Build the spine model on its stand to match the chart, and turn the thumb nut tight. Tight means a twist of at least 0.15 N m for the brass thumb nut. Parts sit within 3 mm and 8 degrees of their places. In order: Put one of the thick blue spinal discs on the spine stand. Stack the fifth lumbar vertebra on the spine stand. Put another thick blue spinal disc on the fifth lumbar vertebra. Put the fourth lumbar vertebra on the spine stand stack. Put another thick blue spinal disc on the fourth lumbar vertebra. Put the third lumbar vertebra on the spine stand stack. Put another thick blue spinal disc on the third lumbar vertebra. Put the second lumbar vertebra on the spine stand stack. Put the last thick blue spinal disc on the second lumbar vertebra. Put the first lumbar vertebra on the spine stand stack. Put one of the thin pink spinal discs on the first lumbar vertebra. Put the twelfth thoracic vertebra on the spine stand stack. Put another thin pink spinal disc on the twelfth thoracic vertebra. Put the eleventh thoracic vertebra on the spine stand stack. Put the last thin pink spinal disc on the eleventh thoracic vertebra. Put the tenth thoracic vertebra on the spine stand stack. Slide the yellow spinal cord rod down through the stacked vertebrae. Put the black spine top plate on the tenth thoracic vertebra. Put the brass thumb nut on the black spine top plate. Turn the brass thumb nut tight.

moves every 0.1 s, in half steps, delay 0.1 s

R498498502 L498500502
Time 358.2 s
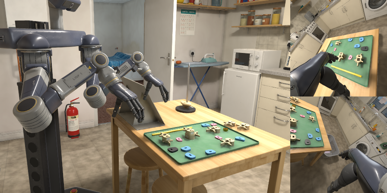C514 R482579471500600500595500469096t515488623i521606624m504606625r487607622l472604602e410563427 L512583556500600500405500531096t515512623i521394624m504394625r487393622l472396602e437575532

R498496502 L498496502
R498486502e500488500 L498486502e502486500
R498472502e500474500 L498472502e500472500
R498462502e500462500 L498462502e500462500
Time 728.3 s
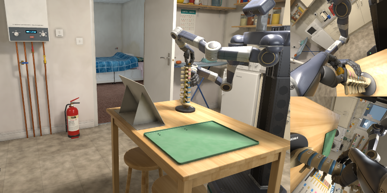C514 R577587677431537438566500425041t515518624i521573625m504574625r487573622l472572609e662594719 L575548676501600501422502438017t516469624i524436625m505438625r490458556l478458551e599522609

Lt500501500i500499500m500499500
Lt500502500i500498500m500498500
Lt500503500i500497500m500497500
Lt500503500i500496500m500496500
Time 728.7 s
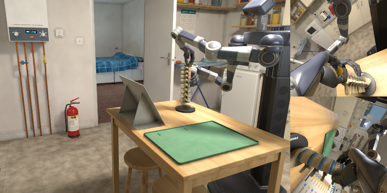C514 R577587677431537438567500425041t515518624i521573625m504575625r487573622l473572609e662594719 L575547676501600501422501438022t516472624i525434626m505436625r490458556l478458551e599522609

Lt500507500i500493500m500491500r500500503l501502502
Li499495500m501492500r500501504l501503504
Lt499505500m501495500r500502507l500502504
Lr500501504l500501503
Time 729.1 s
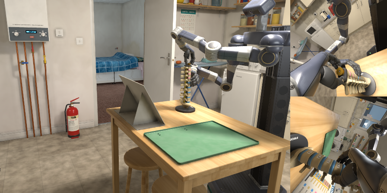C514 R577587677431537438567500425041t515518624i521573625m504575625r487573622l473572609e662593719 L575547676501600501422501438034t516477624i524427626m505428625r490458558l478460553e599522609

L504500497500496500500r500500504
L503500495498478500500r500500502l501500502
L503498495498454502500
L503498495500434500500r500500502l500500502
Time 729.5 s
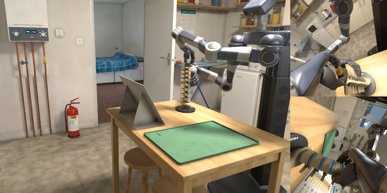C514 R577587677431537438567500425041t515518624i521573625m504575625r487573622l473572609e662593719 L575548676501600500427501432038t515479624i524427626m506427625r490459563l478461556e598524606

L503498495500420500500l500500502
L504498497500412500500r500500502e487532427
L504498499500406500500r500501501l500500502
L506498497500404500500
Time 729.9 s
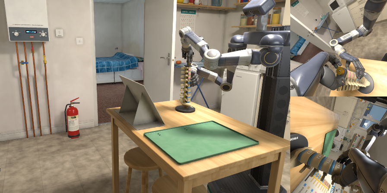C514 R577587677431537438567500425041t515518624i521573625m504575625r487573622l473572609e662593719 L575547676500600500476500403038t515480624i523427626m506427625r490459565l478461558e594533590

L506498499502406500500
Rl499498500 L504498499502406500500l501500500e497480486
L504498499502404498500
L504498499500404498500
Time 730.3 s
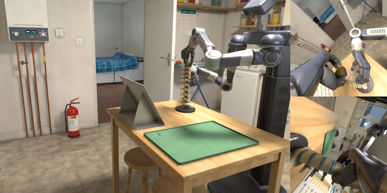C514 R577587677431537438567500425041t515518624i521573625m504574625r487573622l473572609e662593719 L575548676500600500547500412038t515480624i523427626m506427625r490460566l478461560e593532583

L504498499500404500500e505464552
L502498500500404500500
L502498500500408500500e517468572
L504500499500438500500
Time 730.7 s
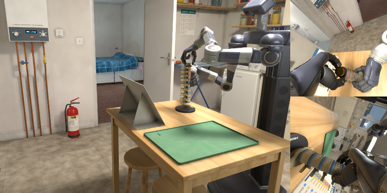C514 R577587677431537438567500425041t515518624i521573625m504574625r487573622l472572609e662593719 L575547676500600500594500466038t515480624i523427626m506427625r490460566l479461559e594525593

L504498497500476500500
hold
hold
Lt500498500i500504499m500502500
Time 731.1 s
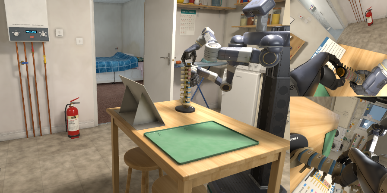C514 R577587677431538438567500425041t515518624i521573625m504575625r487573622l472572609e662594719 L576547676500600501600500493038t515480624i523427626m506427625r490460566l479461559e596523600

Lt500490500i500512499m500510500
Lt500489500i500511500m500511500
Lt500498500i500501500m500501500
Lt501492498i499503499m500501499r500500498l500500499
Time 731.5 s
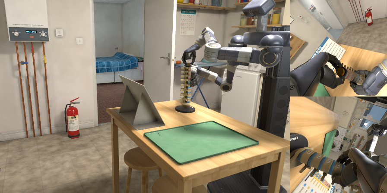C514 R577587677431537438567500425041t515518624i521573625m504575625r487573622l472572609e662594719 L576547676500600500600500493023t515473624i524435625m506435625r490460566l479461559e596523600

Lt502482494i499508497m500505497r500500497l500500497
Lt502479493i499510497m500509496
L502498498500512500500i499512497m500509497r500500497
L502498500500528500500t502484495i498510497m500507498r500500497l501499498
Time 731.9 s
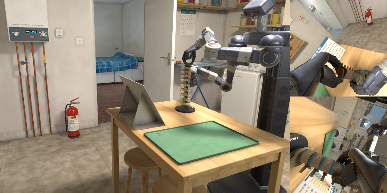C514 R577587677431537438567500425041t515518624i521573625m504575625r487573622l472572609e662594719 L576548676500600500600500492020t515470623i524435625m506436624r490460563l479461557e596523600

L502498500500556500500t502481494i498511497m500507498l501499498
L502498500500582500500t501478492i498512496m500508497r500500497l500499498e486522433
L504498499502596500500t500475491i498514496m500509497r500500497l500500498
L504498499502598500500l500500498
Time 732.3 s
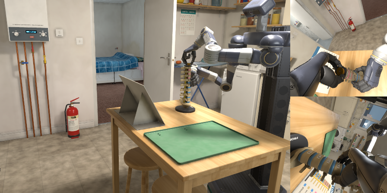C514 R577587677431537438567500425041t515518624i521573625m504574625r487573622l472572609e662594719 L576548676501600500589499454019t517470624i524436625m506437624r491460560l479460555e594526591

L504498499500600500500m500509496r499499498l500500498
L506498499500600502500t499476491i498514495l500499498e500524490
L506498497502598502500
L506498497502600500500r500499499
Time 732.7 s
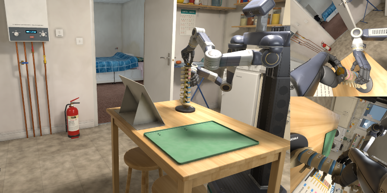C514 R577587677431537438567500425041t515518624i521573625m504575625r487573622l472572609e662594719 L575547676500600499533499406018t517470624i524435625m506437624r490459558l479459552e593533584

L506498497500600500500
L506498497500600502500
L505498495500590502500t496476491r500499499
L503498495500578500500
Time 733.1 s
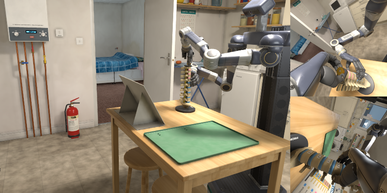C514 R577587677431537438566500425041t515518624i521574625m504575625r487573622l472572609e662594719 L575548676500600500460500408018t520469624i524436625m505437624r490459557l479459551e594532594

L503498495500568500500t493477491r500499499
L505498495500544502500
Lt492477491r500499499
hold
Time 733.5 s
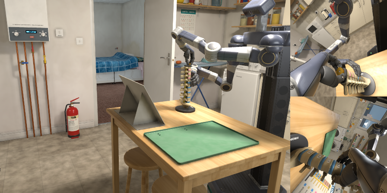C514 R577587677431537438566500425041t515518624i521574626m504575625r487573622l472572609e662594719 L576548676501600501423501437017t520469623i523436625m505437624r490458556l479459551e599523608

L503498495t491477491
hold
Lt495482494i499510497m500508497
Ri499484496m501491498r501496499l501497500 Lt497493498i500504499m500503499
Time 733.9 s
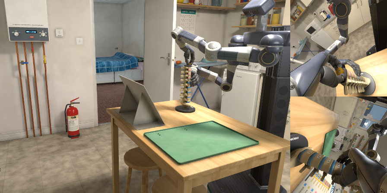C514 R577587677431538439566500425041t515518624i521574626m504575625r487573622l472572609e662594719 L576547676500600501422501437018t519469624i523436625m505437624r490457556l479459551e599522609

Lt500501500i500499500m500499500
Lt500502500i500498500m500498500
Lt500503500i500497500m500497500
Lt500504500i500496500m500496500
Lt498507500i500494500m501493500r500501502l500501503
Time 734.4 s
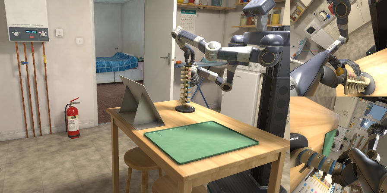C514 R577587677431537439566500425041t515518624i520574625m505575626r488573622l473572609e662594719 L576547676500600500422500438024t519472624i524433625m505434624r490457556l479459551e599522609

Lt497506500r500502506
Lr500501505l501503504
Lt497502501m500499501r500501503l501501505
L504498497500498500500r500502503
